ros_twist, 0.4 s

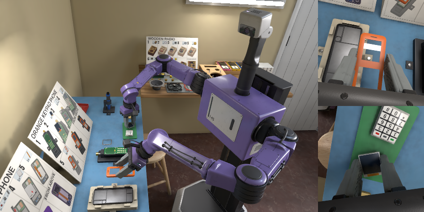R 427 -367 26, 0 0 -100, 99 13 0, 34. L 615 -22 107, 63 -27 -73, -39 -92 1, 47. Base. Camera 829 585 848, -43 -71 -56, -87 48 7

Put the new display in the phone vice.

right_twist: {linear: {x: 0.006, y: 0.003, z: 0.067}, angular: {x: 0.00, y: 0.01, z: -0.06}}
right_gripper: {position: 0.031}
left_twist: {linear: {x: 0.000, y: 0.000, z: 0.000}, angular: {x: 0.00, y: 0.00, z: 0.00}}
left_gripper: {position: 0.038}
cmd_vel: {linear: {x: 0.000, y: 0.000}, angular: {z: 0.000}}
